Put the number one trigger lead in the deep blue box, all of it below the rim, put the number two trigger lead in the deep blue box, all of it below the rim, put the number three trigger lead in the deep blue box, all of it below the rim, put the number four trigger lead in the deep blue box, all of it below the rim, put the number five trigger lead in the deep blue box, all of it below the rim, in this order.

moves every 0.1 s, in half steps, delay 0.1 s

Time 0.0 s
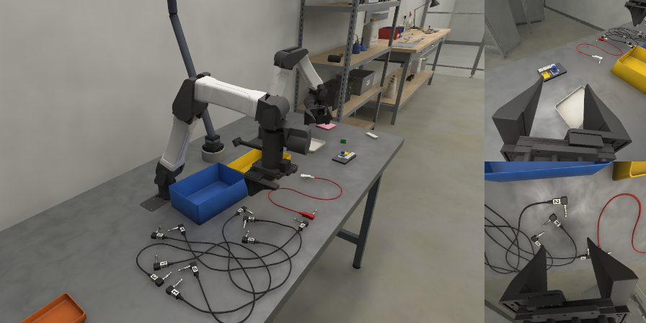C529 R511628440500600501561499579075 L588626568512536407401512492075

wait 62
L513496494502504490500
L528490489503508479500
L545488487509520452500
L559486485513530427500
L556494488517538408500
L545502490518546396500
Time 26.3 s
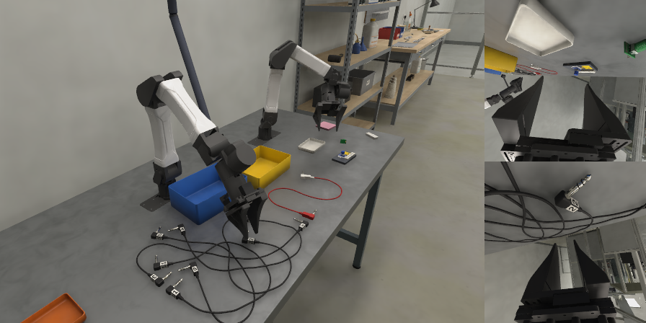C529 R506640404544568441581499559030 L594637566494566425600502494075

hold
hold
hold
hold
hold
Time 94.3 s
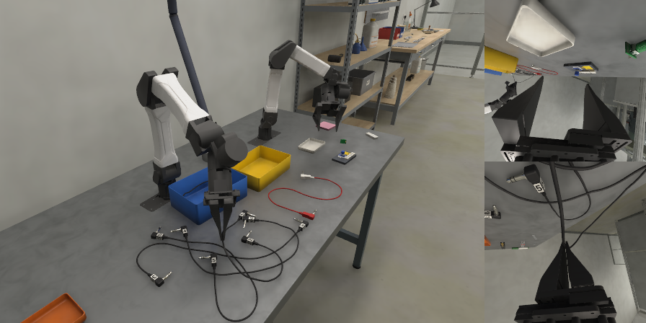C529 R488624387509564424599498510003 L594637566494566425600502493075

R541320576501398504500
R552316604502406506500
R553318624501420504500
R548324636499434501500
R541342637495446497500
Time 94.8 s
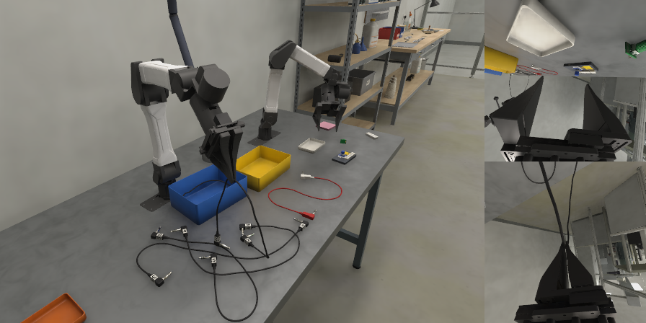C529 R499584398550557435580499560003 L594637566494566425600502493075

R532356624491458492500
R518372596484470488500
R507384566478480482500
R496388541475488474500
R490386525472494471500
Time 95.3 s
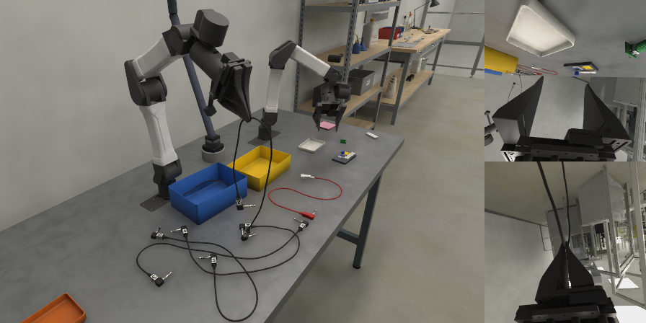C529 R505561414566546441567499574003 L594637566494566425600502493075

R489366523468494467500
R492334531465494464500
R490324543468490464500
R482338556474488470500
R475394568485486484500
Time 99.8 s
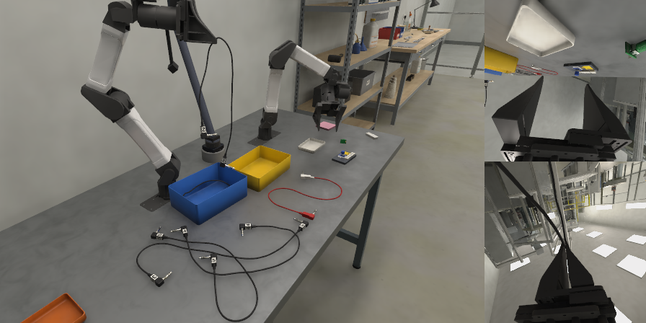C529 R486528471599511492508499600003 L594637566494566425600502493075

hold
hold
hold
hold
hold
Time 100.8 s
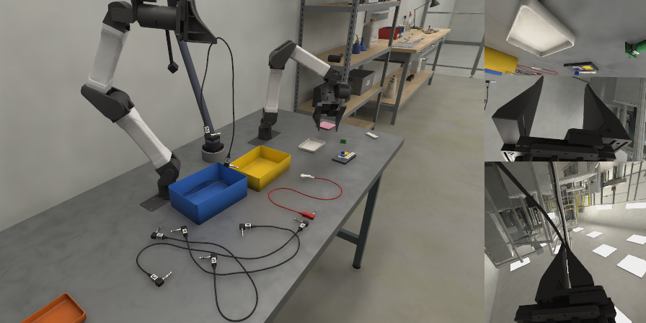C529 R486528471599511492508499600003 L594637566494566425600502493075

hold
hold
hold
hold
hold
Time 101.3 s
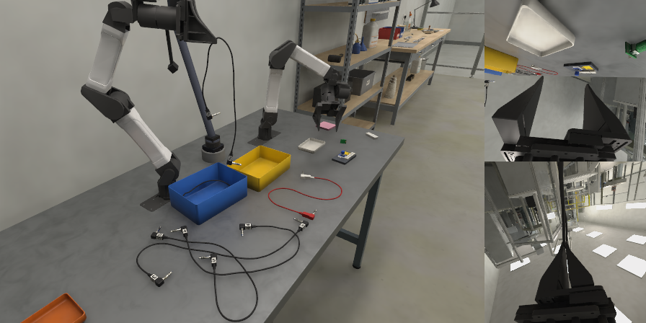C529 R486528471599511492508499600003 L594637566494566425600502493075

hold
hold
hold
hold
hold
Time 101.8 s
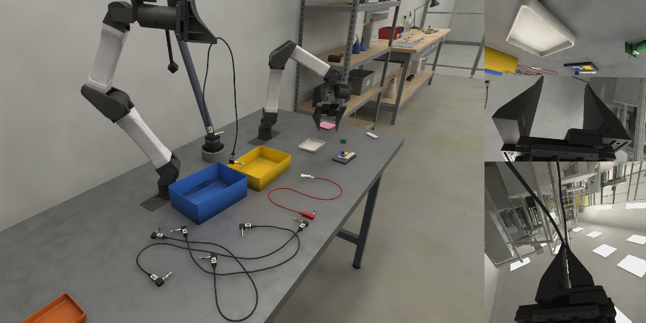C529 R486528471599511492508499600003 L594637566494566425600502493075

hold
hold
hold
hold
hold
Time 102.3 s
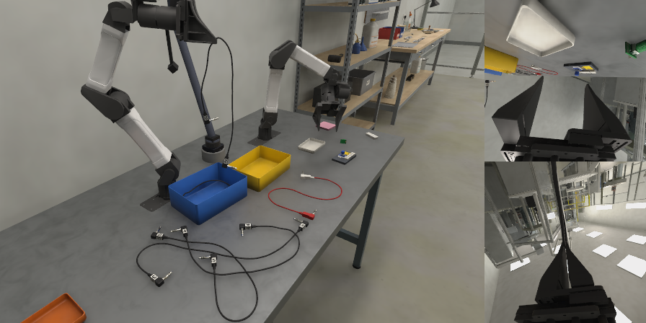C529 R486528471599511492508499600003 L594637566494566425600502493075

hold
hold
hold
hold
hold
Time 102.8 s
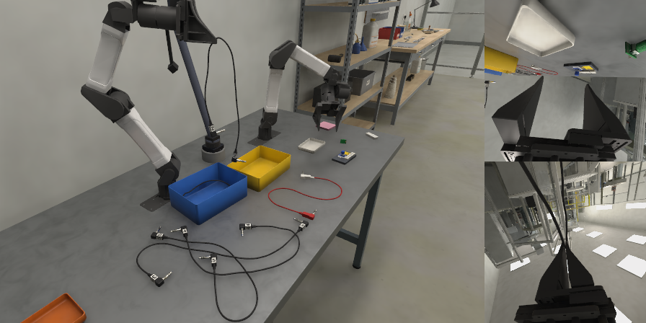C529 R486528471599511492508499600003 L594637566494566425600502493075

hold
hold
hold
hold
hold
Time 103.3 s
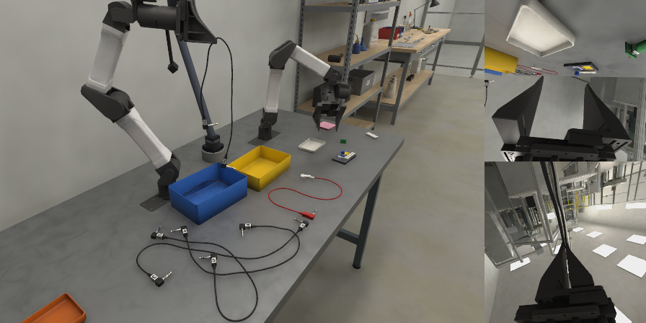C529 R486528471599511492508499600003 L594637566494566425600502493075

hold
hold
hold
hold
hold
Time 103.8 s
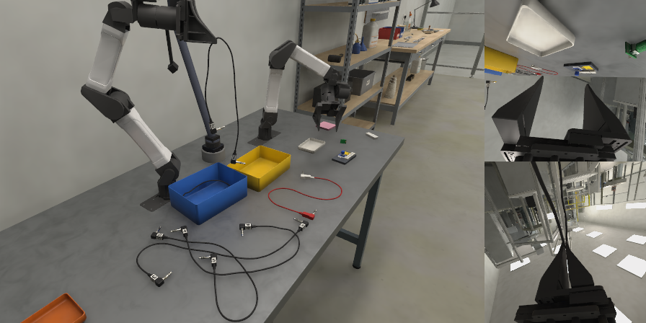C529 R486528471599511492508499600003 L594637566494566425600502493075

hold
hold
hold
hold
hold
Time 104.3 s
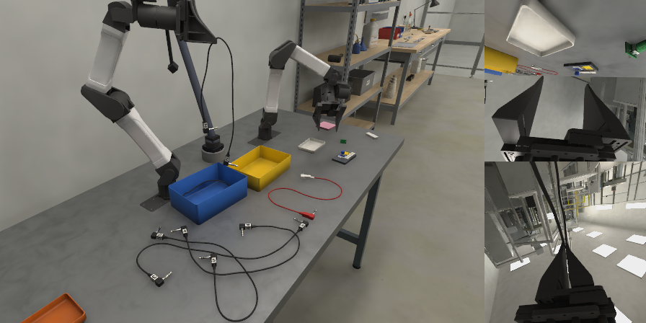C529 R486528471599511492508499600003 L594637566494566425600502493075

hold
hold
hold
hold
hold
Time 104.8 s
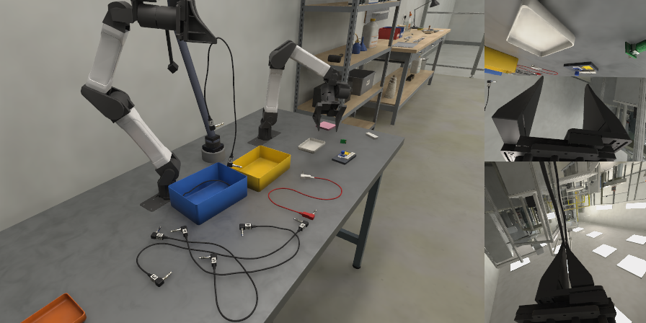C529 R486528471599511492508499600003 L594637566494566425600502493075

hold
hold
hold
hold
hold
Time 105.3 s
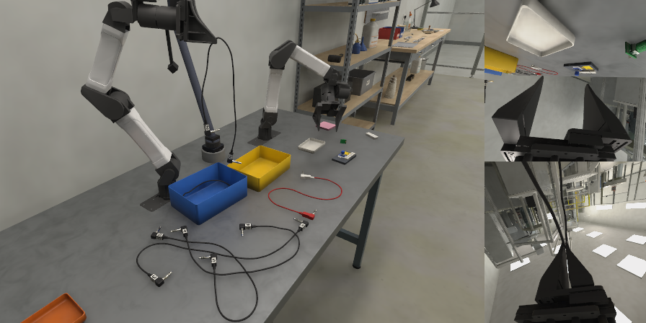C529 R486528471599511492508499600003 L594637566494566425600502493075

hold
hold
hold
hold
hold
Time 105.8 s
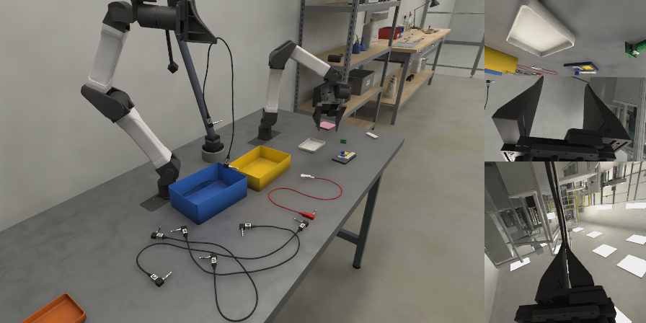C529 R486528471599511492508499600003 L594637566494566425600502493075

hold
hold
hold
hold
hold
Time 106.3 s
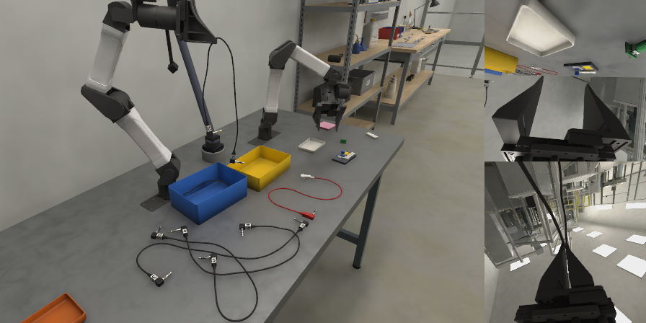C529 R486528471599511492508499600003 L594637566494566425600502493075

hold
hold
hold
hold
hold
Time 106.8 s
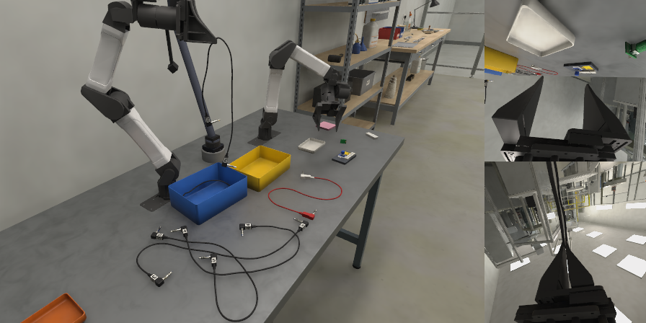C529 R486528471599511492508499600003 L594637566494566425600502493075

hold
hold
hold
hold
hold
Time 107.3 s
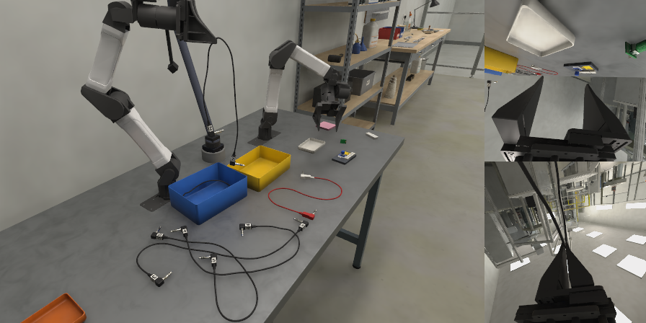C529 R486528471599511492508499600003 L594637566494566425600502493075

hold
hold
hold
hold
hold
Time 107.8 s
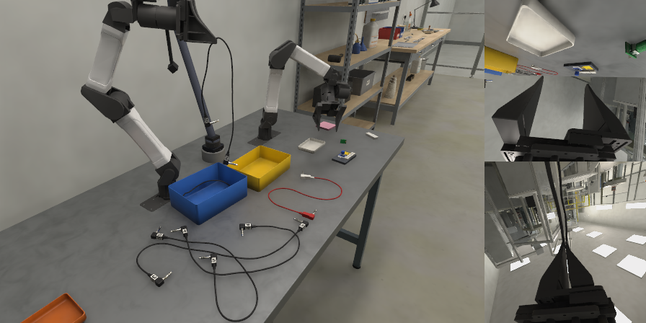C529 R486528471599511492508499600003 L594637566494566425600502493075

hold
hold
hold
hold
hold
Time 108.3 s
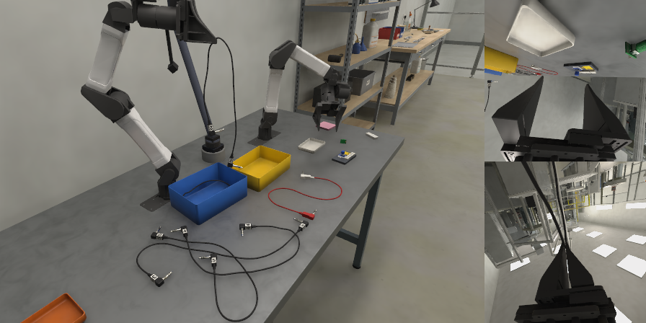C529 R486528471599511492508499600003 L594637566494566425600502493075

hold
hold
hold
hold
hold
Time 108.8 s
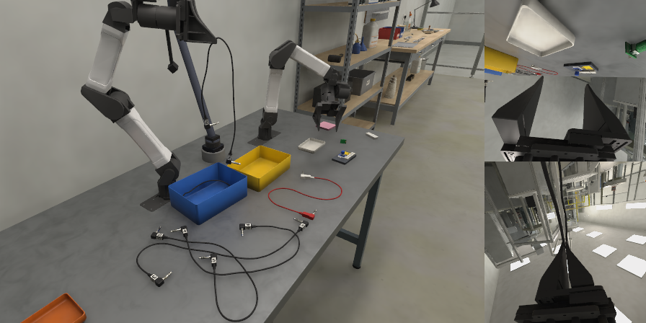C529 R486528471599511492508499600003 L594637566494566425600502493075

hold
hold
hold
hold
hold
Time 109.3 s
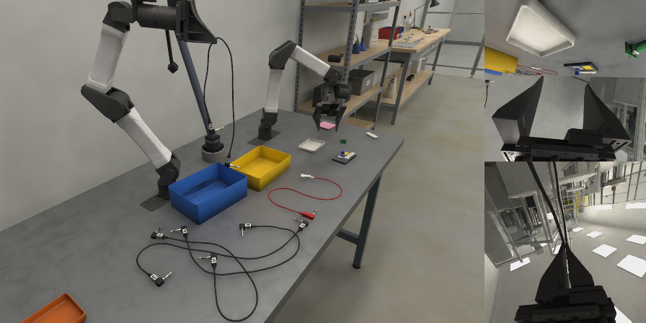C529 R486528471599511492508499600003 L594637566494566425600502493075

R479550476501514513500
R461594449503530524500
R440618411507556532500
R423606386511576530500 L501500501
R411578378514592522500
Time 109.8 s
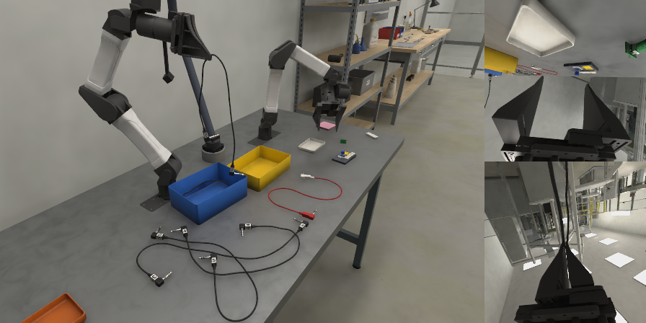C529 R480540461594521472528500596003 L594637566494566425600502493075

R404562385514596519500
R418576437521568527500
R438596490529534533500
R486606550526486530500
R530608594520444525500
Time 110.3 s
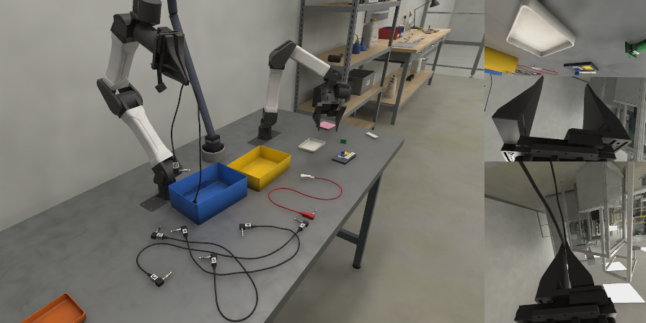C529 R467553446569539439566500575003 L594637566494566425600501493075

R565598619516416521500
R580582608510414518500
R595564584506416522500
R614550581504406520500
R622544587503394519500
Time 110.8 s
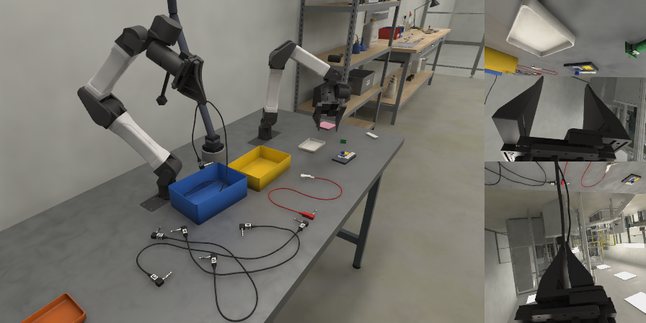C529 R479570465581557482521500598003 L594637566494566425600501493075

R623552597500390516500
R614570608501406510500
R605582616500428503500
R602598621499458496500
R602604618499484490500
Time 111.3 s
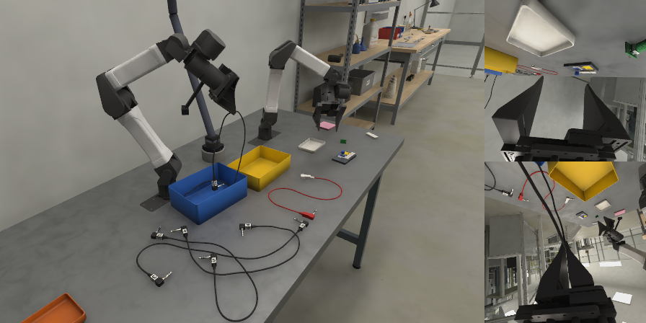C529 R498586484570567525469498595003 L594637566494566425600501493075

R607608609501504486500
R613602598501518483500
R608584580504524480500
R597564564
R573532540
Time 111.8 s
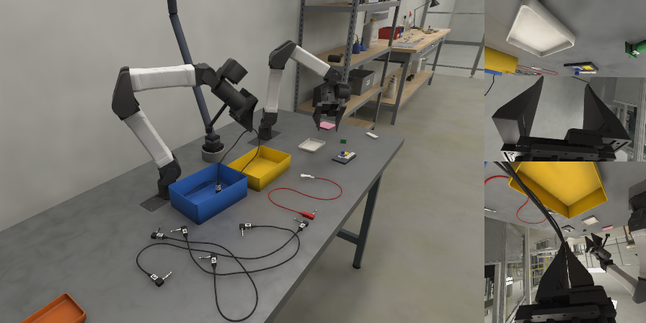C529 R510607502568569525466499594003 L594637566494566425600501493075

R553506520505516482500
hold
hold
hold
hold
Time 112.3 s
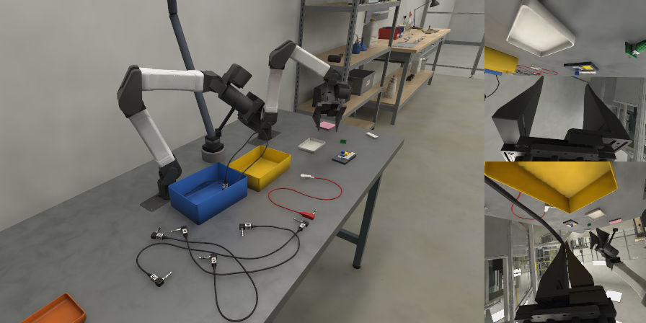C529 R517609505575563522472500596003 L594637566494566425600501493075

hold
hold
hold
hold
hold
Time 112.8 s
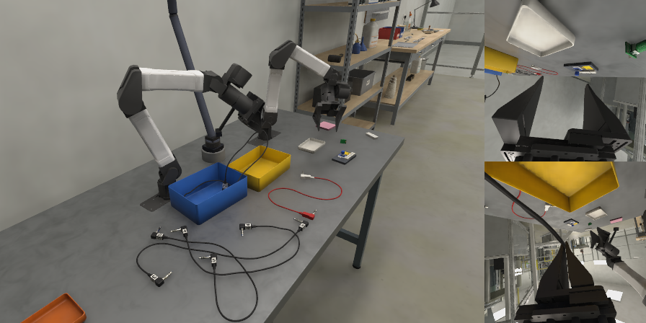C529 R517609505575563522472500596003 L594637566494566425600501493075

hold
hold
hold
hold
hold
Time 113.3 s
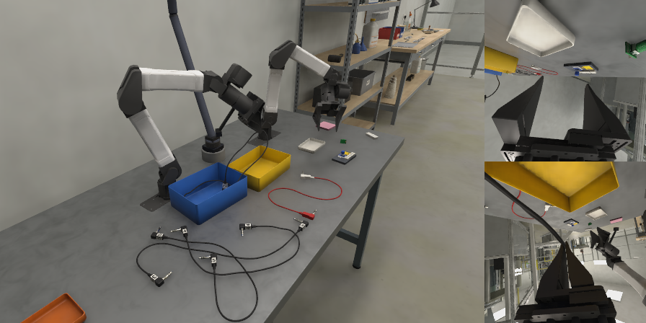C529 R517609505575563522472500596003 L594637566494566425600501493075

hold
hold
hold
hold
hold
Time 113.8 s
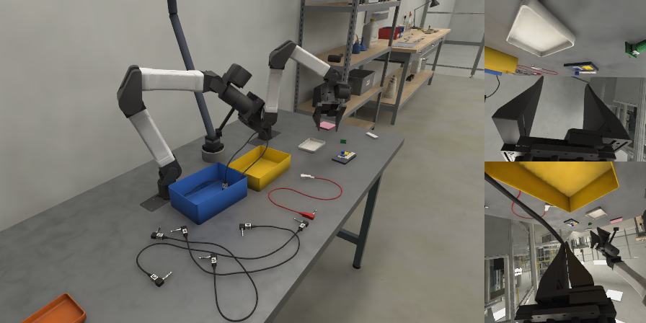C529 R517609505575563522472500596003 L594637566494566425600501493075

hold
hold
hold
hold
hold
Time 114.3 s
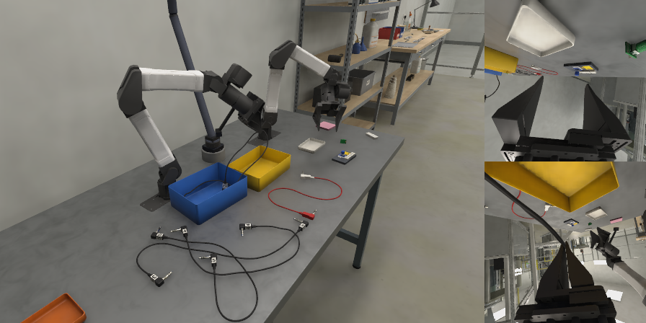C529 R517609505575563522472500596003 L594637566494566425600501493075

hold
hold
R483492493500488503500
R460480482497472508500
R424480466490448519500
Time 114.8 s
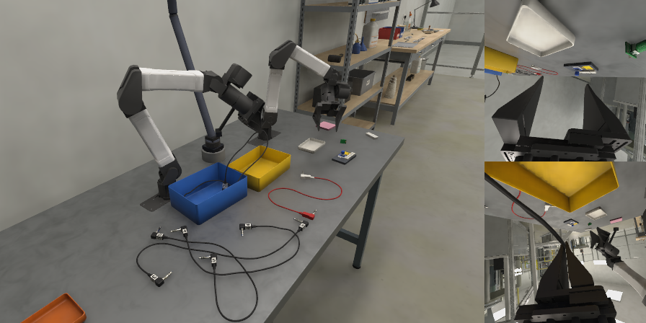C529 R517609504574563523470500596003 L594637566494566425600501493075

R390482453482426531500
R367488449475410538500
R349510447467400545500
R332548440458400553500
R323580429453406555500
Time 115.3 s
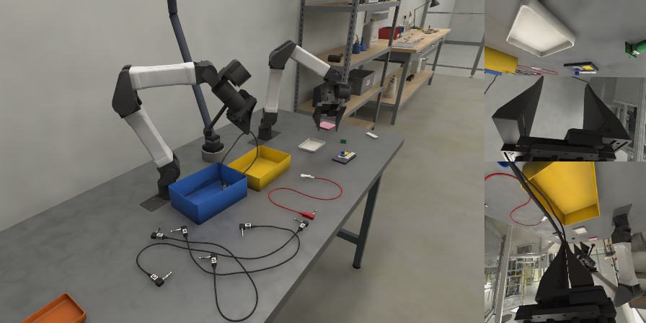C529 R503606495554576536440504580003 L594637566494566425600501493075

R329598421450418552500
R340608415450430547500
R350614406455440537500
R366608397462450526500
R385598396471458515500
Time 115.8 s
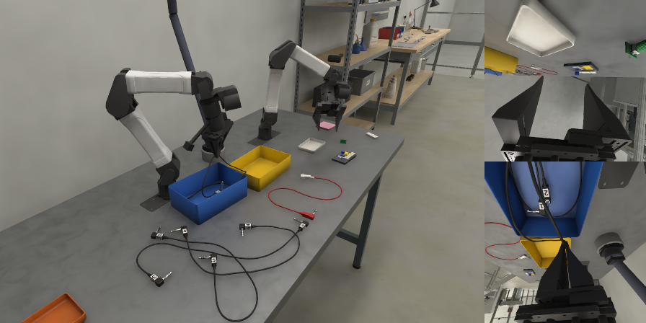C529 R476625482515595527413500549003 L594637566494566425600501493075

R401586403475464508500
R423576413481468503500
R442568423486476502500
R464566425487488501500
R479566428489500502500
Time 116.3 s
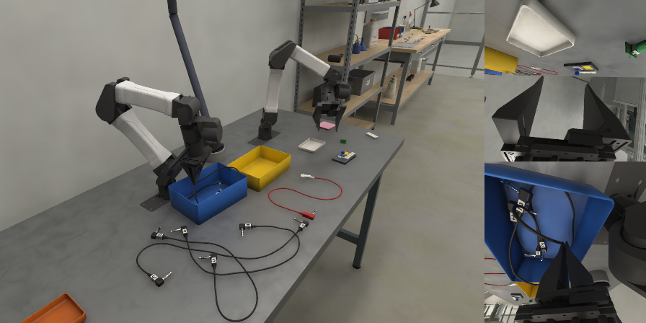C529 R458641464507598517409499541003 L594637566494566425600501493075

R494560436490506501500
R504552444492508499500
R511536458492504497500
R512522471492500497500
hold
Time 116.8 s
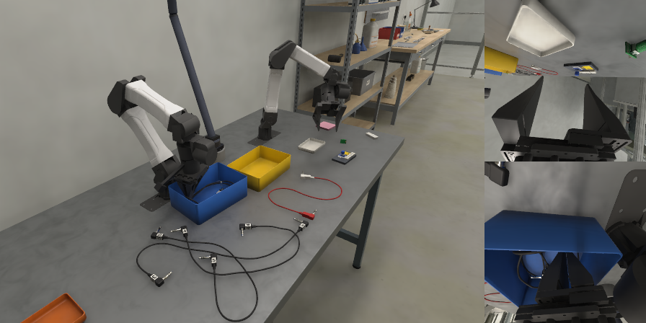C529 R456650456505599515412498548003 L594637566494566425600501493075

hold
hold
hold
hold
hold
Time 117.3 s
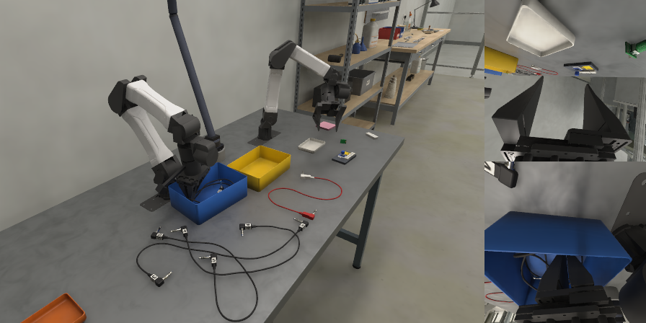C529 R457650455507599513412500547003 L594637566494566425600501493075

hold
hold
hold
hold
hold
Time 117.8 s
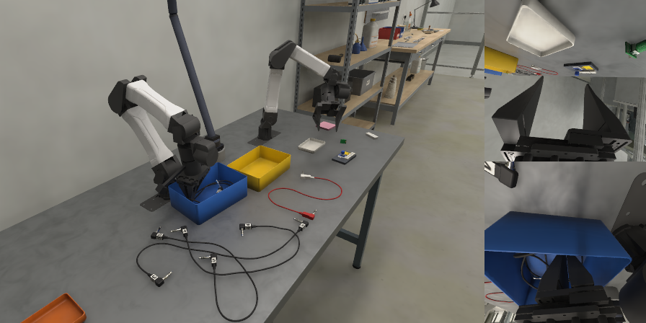C529 R457650455507599513412500547003 L594637566494566425600501493075

hold
hold
hold
hold
hold
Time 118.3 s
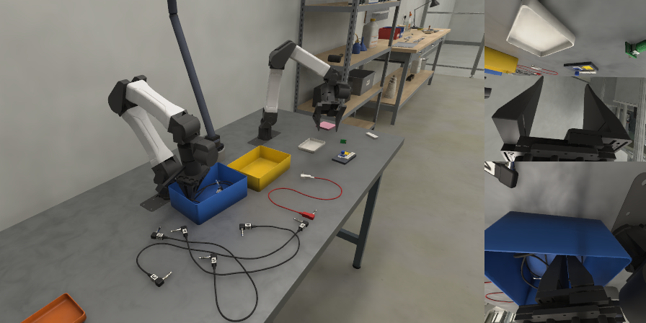C529 R457650455507599513412500547003 L594637566494566425600501493075

hold
hold
hold
hold
hold
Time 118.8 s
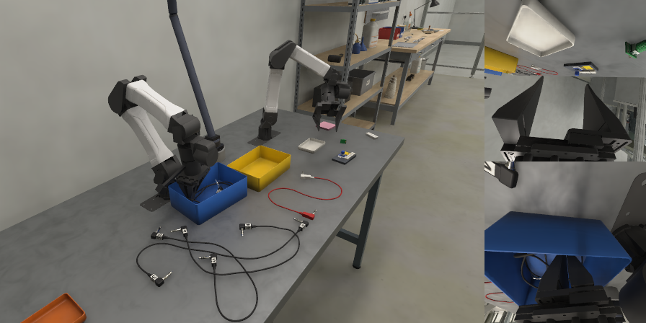C529 R457650455507599513412500547003 L594637566494566425600501493075

hold
hold
hold
hold
hold
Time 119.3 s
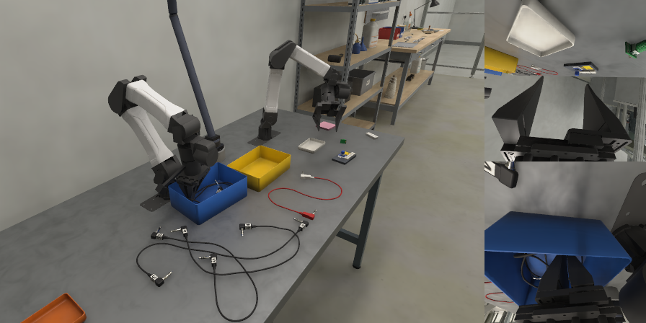C529 R457650455507599513412500547003 L594637566494566425600501493075

R500506497499498501522
hold
hold
hold
hold
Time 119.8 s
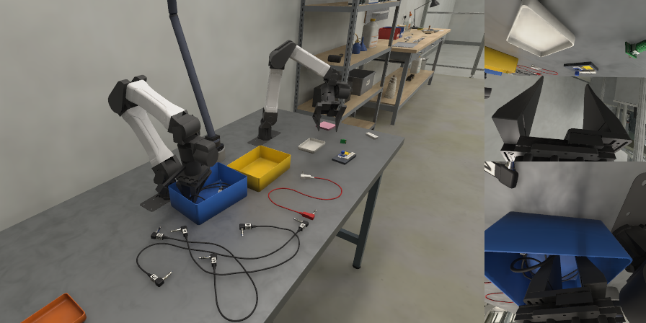C529 R457650455506599513412500547025 L594637566494566425600501493075

hold
hold
hold
hold
hold
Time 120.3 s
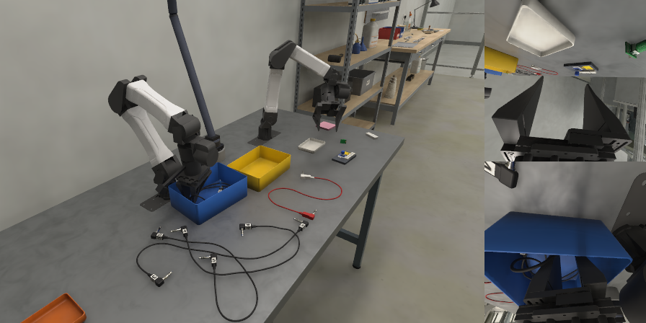C529 R457650455506599513412500547025 L594637566494566425600501493075

hold
hold
hold
hold
hold
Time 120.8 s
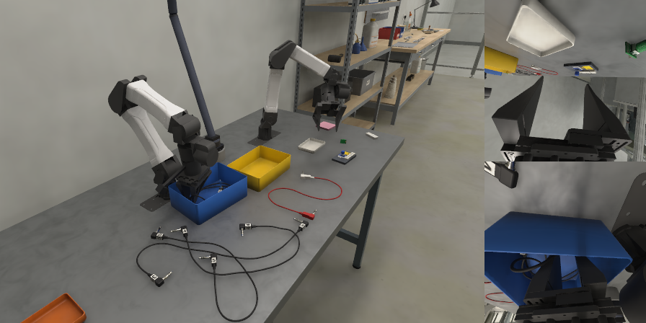C529 R457650455506599513412500547025 L594637566494566425600501493075

hold
hold
hold
hold
hold
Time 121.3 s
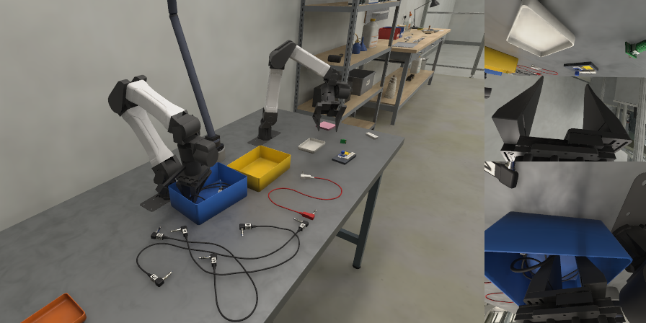C529 R457650455506599513412500547025 L594637566494566425600501493075

hold
hold
hold
hold
hold
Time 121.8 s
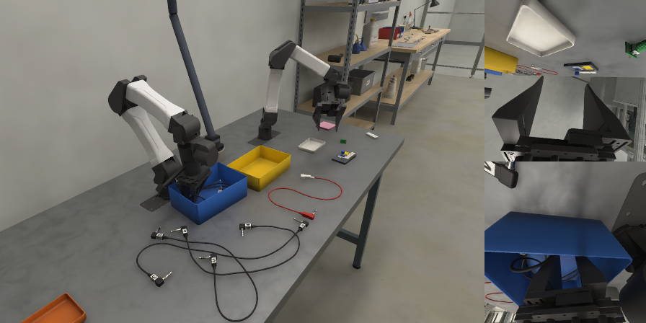C529 R457650455506599513412500547025 L594637566494566425600501493075

hold
hold
hold
hold
hold
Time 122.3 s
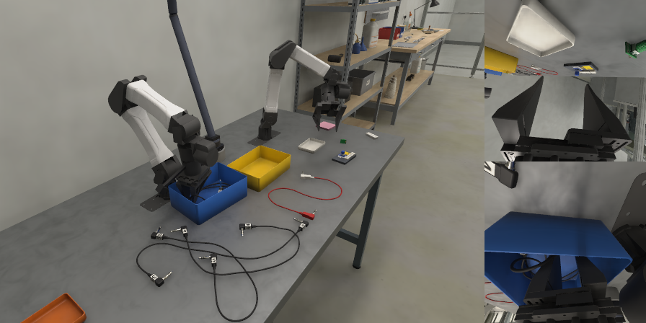C529 R457650455506599513412500547025 L594637566494566425600501493075

hold
hold
hold
hold
hold
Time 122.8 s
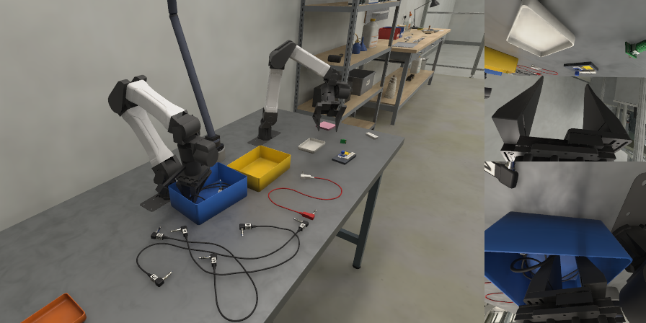C529 R457650455506599513412500547025 L594637566494566425600501493075

hold
hold
hold
hold
hold
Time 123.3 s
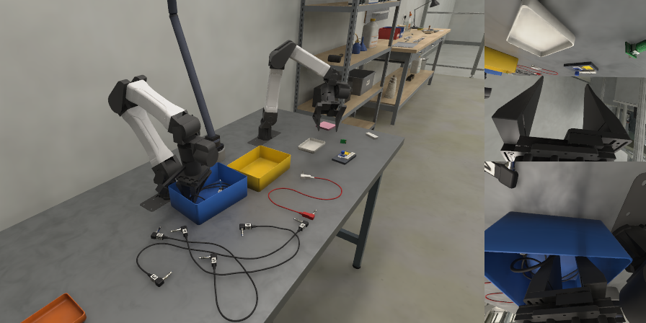C529 R457650455506599513412500547025 L594637566494566425600501493075

hold
hold
hold
hold
hold
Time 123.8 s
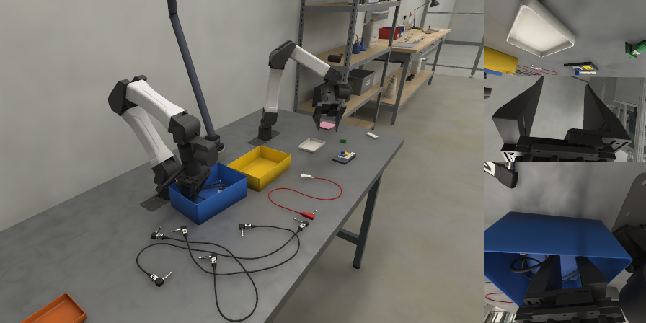C529 R457650455506599513412500547025 L594637566494566425600501493075

hold
hold
hold
hold
hold
